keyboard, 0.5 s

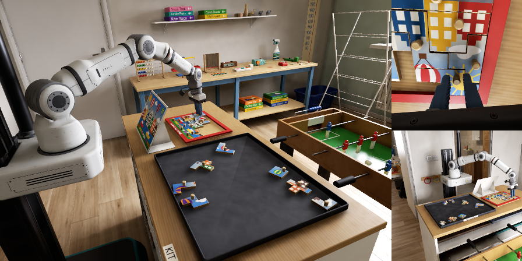R -5 502 1309, 9 100 5, -52 0 85, 19. Base. Camera 536, -2 42 91, 100 5 0

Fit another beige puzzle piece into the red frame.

> r14
